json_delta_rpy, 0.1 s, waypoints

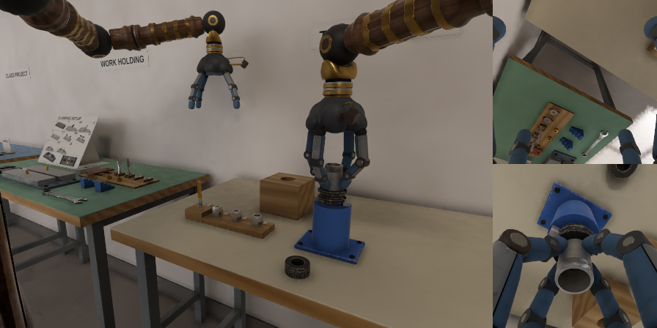R 538 -214 166, -1 0 -100, 7 100 0, 30, tips 0 -25 179, 25 0 178, 0 25 178, -25 -1 178. L 672 344 329, 0 0 -100, 0 -100 0, 195, tips 0 110 179, 110 0 179, 0 -110 179, -110 0 179. Camera -45 -514 336, 70 68 -21, 70 -72 -1

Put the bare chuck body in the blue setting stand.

{"right": {"position": {"x": -0.1, "y": -0.3, "z": -9.7}, "rotation": {"roll": 0.1, "pitch": -0.1, "yaw": 0.0}, "grip": 0.08, "thumb": {"thumb_x": 0.0, "thumb_y": 22.5, "thumb_z": -12.3}, "index": {"index_x": -31.7, "index_y": 0.1, "index_z": -19.9}, "middle": {"middle_x": 0.1, "middle_y": -31.5, "middle_z": -19.7}, "ring": {"ring_x": 31.0, "ring_y": -2.1, "ring_z": -19.9}}, "left": {"position": {"x": -0.1, "y": 0.7, "z": -0.3}}}
